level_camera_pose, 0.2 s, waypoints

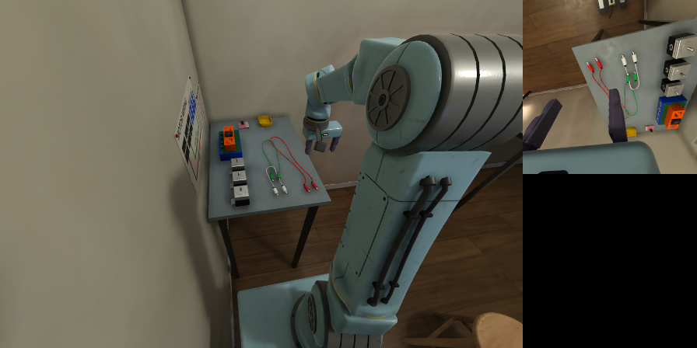R 151 391 483, 0 100 0, -98 0 -18, 72. Base. Camera 658, 0 72 70, 100 0 0
R538598371500600500402500482072 B500500500

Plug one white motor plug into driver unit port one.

B511500500
